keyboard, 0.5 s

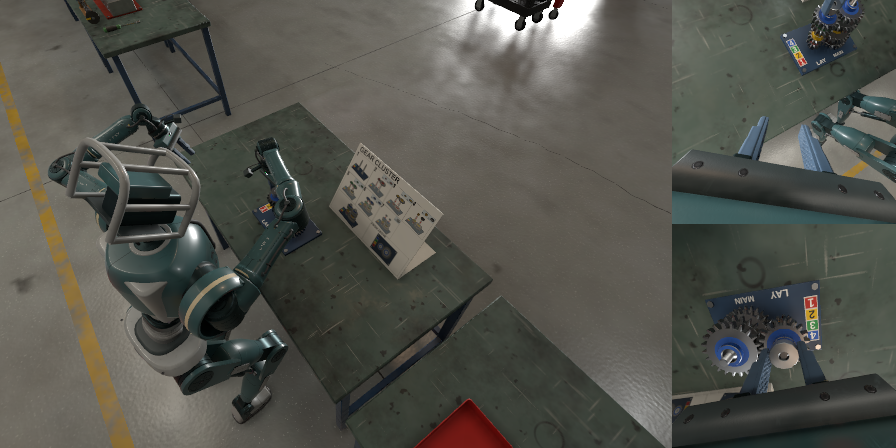R -228 1057 951, 0 100 0, -64 0 77, 36. L -551 974 1047, 49 87 -5, -8 -1 -100, 43. Base. Camera 1213, -1 80 60, 100 1 0

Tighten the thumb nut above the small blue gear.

R> e62 x35
